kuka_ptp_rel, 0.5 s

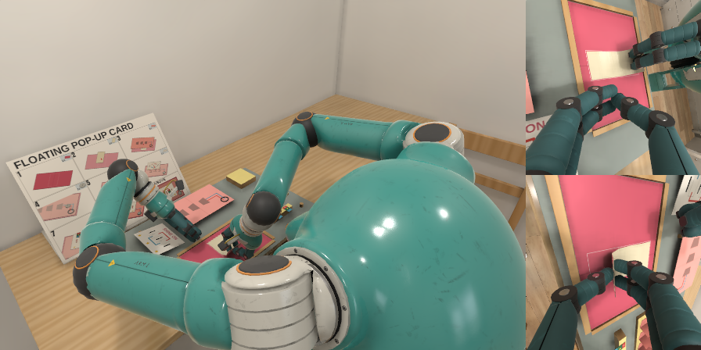R joints 91 24 -86 121 -131 97 -64, 372 28 884, 51 -2 -86, 86 1 51, 0, tips 0 -7 145, 12 7 147, -12 7 147. L joints 75 36 -51 64 -73 104 -143, 462 89 917, -52 -37 -77, -85 22 47, 0, tips 0 6 145, 12 -3 146, -12 -3 146. Torso joints 473. Base. Camera -138 411 1528, 60 -58 -55, -71 -70 -3

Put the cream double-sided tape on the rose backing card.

R: PTP_REL {A1 -0.08, A2 -0.10, A3 -0.10, A4 0.00, A5 -0.12, A6 0.03, A7 0.10}
L: PTP_REL {A1 1.15, A2 -6.38, A3 -1.59, A4 -2.22, A5 -1.63, A6 -3.42, A7 2.66}
L: GRIP(0.1)
